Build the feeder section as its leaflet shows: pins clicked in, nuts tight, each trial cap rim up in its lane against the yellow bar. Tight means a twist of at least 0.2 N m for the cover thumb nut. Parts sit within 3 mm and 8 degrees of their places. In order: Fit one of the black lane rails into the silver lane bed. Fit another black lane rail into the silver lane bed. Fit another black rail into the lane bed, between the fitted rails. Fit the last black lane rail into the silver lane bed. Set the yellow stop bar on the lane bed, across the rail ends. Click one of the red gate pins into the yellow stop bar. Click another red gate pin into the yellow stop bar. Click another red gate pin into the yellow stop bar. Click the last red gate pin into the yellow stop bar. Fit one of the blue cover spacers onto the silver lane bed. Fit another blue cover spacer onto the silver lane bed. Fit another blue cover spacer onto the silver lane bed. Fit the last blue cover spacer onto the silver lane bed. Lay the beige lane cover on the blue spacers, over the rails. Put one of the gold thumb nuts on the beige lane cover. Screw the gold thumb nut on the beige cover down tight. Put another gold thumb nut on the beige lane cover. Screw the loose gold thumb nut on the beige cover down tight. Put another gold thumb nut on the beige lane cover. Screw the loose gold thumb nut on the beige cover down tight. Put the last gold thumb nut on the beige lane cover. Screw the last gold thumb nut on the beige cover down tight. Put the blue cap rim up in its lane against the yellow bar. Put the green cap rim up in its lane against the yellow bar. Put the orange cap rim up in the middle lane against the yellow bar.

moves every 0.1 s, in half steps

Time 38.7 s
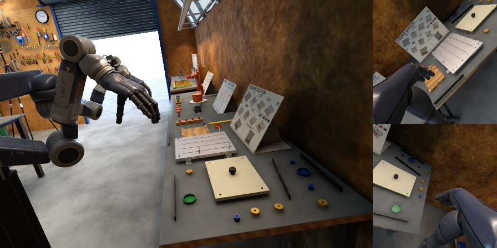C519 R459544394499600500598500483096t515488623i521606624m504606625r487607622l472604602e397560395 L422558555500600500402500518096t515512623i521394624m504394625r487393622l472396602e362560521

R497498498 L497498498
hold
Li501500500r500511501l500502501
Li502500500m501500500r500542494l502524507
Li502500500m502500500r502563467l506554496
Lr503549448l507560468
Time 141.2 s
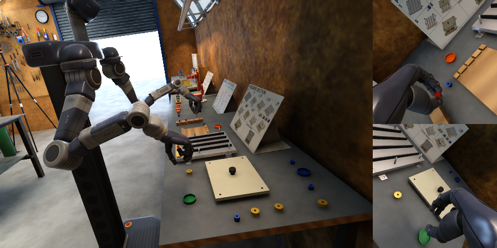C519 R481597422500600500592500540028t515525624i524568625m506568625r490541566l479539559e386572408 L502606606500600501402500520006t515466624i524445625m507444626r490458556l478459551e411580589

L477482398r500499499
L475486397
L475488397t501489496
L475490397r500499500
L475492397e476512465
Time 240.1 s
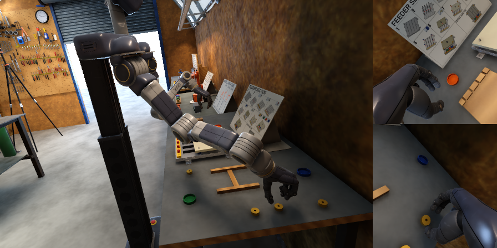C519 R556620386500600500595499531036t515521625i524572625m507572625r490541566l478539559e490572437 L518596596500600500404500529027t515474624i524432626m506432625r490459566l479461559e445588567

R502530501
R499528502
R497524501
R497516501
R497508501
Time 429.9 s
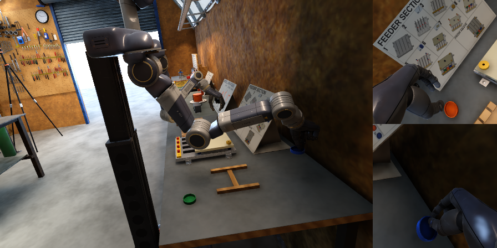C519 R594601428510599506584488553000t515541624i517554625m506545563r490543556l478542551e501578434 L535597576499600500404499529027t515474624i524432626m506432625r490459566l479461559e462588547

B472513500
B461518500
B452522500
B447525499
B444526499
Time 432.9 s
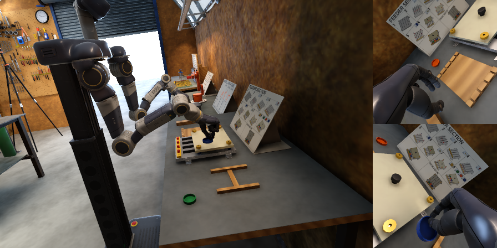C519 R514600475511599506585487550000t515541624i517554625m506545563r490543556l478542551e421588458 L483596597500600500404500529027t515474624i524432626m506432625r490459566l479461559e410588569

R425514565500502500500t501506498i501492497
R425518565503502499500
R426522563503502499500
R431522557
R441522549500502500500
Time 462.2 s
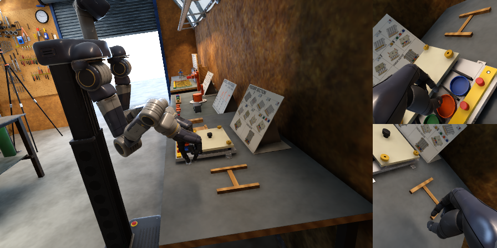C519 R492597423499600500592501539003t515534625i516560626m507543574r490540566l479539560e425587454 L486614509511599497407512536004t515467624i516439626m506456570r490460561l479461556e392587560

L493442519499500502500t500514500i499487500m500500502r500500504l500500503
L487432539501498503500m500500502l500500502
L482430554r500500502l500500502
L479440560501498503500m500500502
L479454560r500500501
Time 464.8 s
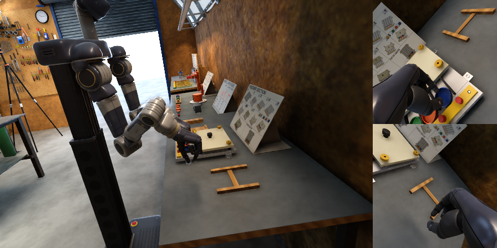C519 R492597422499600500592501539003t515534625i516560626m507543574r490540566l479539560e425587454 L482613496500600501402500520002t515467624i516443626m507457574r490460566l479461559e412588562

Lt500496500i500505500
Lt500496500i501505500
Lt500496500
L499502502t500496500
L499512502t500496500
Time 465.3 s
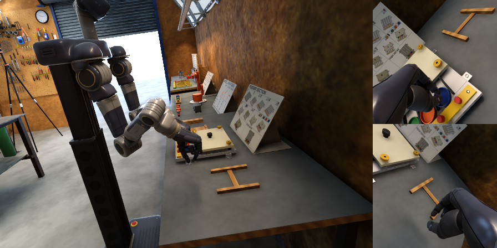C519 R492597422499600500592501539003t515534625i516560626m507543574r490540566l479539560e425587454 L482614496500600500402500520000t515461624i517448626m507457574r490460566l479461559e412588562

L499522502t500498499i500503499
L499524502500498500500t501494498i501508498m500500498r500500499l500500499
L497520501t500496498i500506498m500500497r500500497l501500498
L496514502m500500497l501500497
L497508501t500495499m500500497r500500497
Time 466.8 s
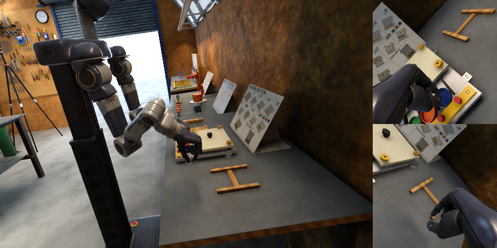C519 R492597422499600500592501539003t515534625i516560626m507543574r490540566l479539560e425587454 L481613496500600500402500519000t515460624i517449626m507457568r490459561l479460555e412588561

hold
L497472510t500497499i500503499
L493446519500502500500t500503500i500496501m500500502r500500501l500500501
L488434540t500514500i499484501m500500504r500501503l500500502
L485434561500502500500t500520500i498477501m500500506r500501505
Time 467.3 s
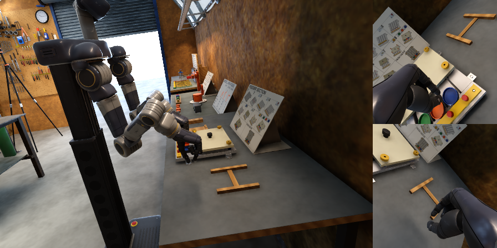C519 R492597422499600500592501539003t515534625i516560626m507543574r490540566l479539560e425587454 L481603500501600500402500520000t515465624i517445627m507457570r490459562l478460556e412588562

L482442570t500517500i498480499r500501503l500500502
L482456570r500500502
L484470563502502501500l500500502
L485482554t500501500
L488496540
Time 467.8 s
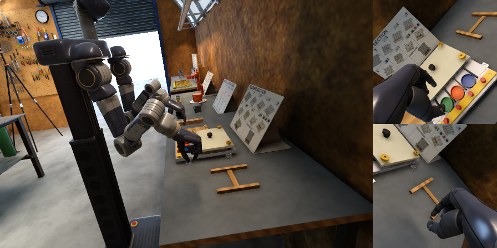C519 R492597423499600500592501539003t515534625i516560626m507543574r490540566l479539560e425587454 L477593517500600500402500521026t515482624i515425626m507457574r490460566l478460559e402588561

L493506524l501501501
L497506512t500499500i500501500
hold
hold
hold
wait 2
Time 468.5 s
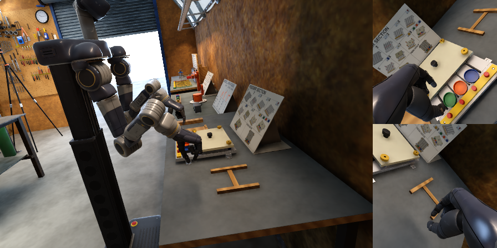C519 R492597423499600500592501539003t515534625i516560626m507543574r490540566l479539560e425587454 L476594521500600501402500521025t515481624i515425626m507457574r490460566l479461560e398588561

L496500500
hold
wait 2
Rt500493500i499507500
Rt500486500i499514500
Ri500513500
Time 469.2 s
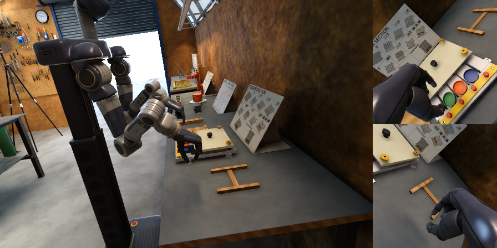C519 R492597423499600500592501539013t515527625i515567626m507544574r490540566l479539560e425587454 L476594521500600501402500521025t515481624i515425626m507457574r490460566l479461560e398588561

Rm499500501
hold
hold
hold
hold
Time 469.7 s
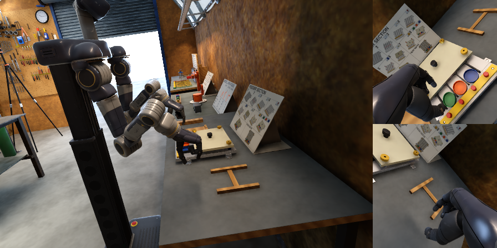C519 R492597423499600500592501539024t514520625i515574626m506543575r490540566l479539560e425587454 L476594521500600501402500521025t515481624i515425626m507457574r490460566l479461560e398588561

hold
hold
hold
hold
hold
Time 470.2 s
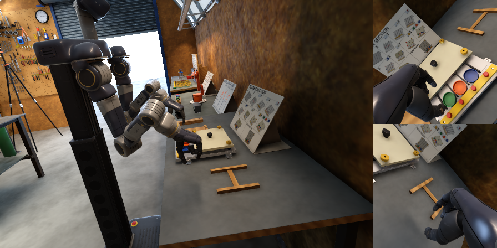C519 R492597423499600500592501539024t514520625i515574626m506543575r490540566l479539560e425587454 L476594521500600501402500521025t515481624i515425626m507457574r490460566l479461560e398588561

done
